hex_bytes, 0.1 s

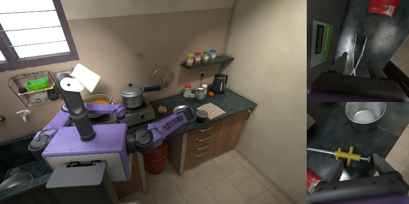R 31 952 943, 22 82 54, 94 -2 -35, 90. L -298 874 924, 0 100 0, 56 0 -83, 63. Base. Camera 974, -3 55 83, 100 5 0

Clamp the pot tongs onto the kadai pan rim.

8318057878008008000C0800800800800800800546800800800
